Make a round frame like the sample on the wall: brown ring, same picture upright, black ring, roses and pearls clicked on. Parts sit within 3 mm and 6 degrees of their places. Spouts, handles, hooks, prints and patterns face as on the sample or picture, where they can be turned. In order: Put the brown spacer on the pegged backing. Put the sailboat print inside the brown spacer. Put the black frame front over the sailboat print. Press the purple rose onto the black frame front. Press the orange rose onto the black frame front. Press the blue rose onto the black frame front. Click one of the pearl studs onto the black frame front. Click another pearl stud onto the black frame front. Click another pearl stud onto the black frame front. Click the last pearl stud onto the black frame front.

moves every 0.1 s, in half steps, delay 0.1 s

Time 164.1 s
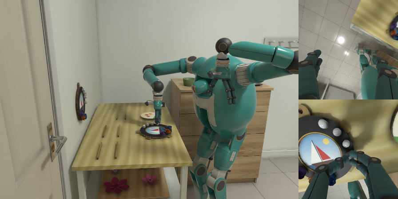C516 R516646612500600499516501599000t500493644i512510647m488509647e502575685 L583577516500600500454500589126t500575645i512426647m488426647e652533491

hold
Rt500499500i500497498m500499498
Rt500493501i500504499m500505499
Rt500489502i500508500m500508500
Rt500490501m500509501
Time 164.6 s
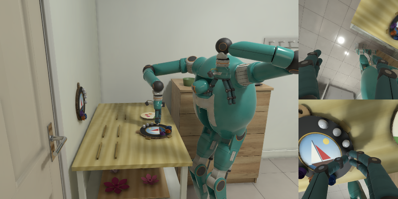C516 R516646612500600499516501599002t500491644i512510646m488510646e502575685 L583577516500600500454500589126t500575645i512426647m488426647e652533491

hold
hold
Rm500501500
R500502500
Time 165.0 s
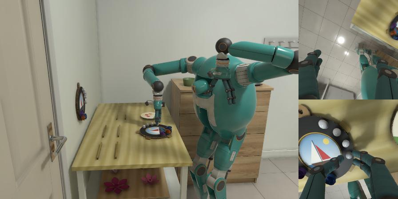C516 R516646612500600500516500599020t500481645i512518647m488518647e502575685 L583577516500600500454500589126t500575645i512426647m488426647e652533491

R500508500
R500512500
R500514500
R500514500
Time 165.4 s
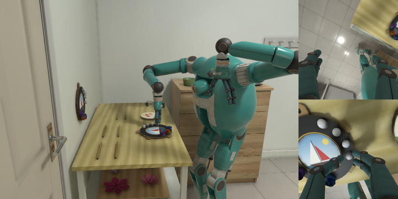C516 R516647611500600500516501599020t500481645i512518647m488518647e502576685 L583577516500600500454500589126t500575645i512426647m488426647e652533491

R500510500
hold
Ri500501500
hold
Rt500503500i500496500m500496500
Rt500504500i500495500m500495500
Rt500504500m500495500
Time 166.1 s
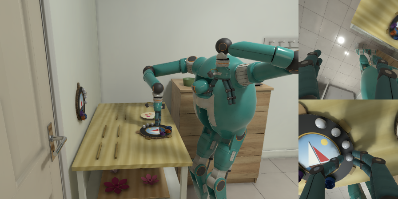C516 R516649611500600500516500599019t500481645i512517647m488518647e503577684 L583577516500600500454500589126t500575645i512426647m488426647e652533491

Rt500504500i500495500m500500499
Rt500504500i500495500m500500499
Rt500499500i500499500m500498499
Rt500503499i500497499m500495499
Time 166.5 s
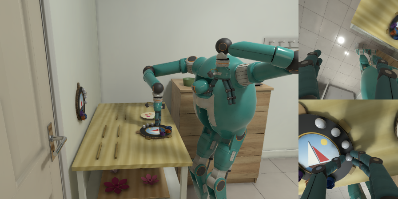C516 R516648611500600500516500599012t500485646i512512647m488516646e503577684 L583577516500600500454500589126t500575645i512426647m488426647e652533491

Rt500507497i500494497m500492498
Rt500511496i500492497m500492498
hold
Ri500492497m500494498
R500498500
R500496500
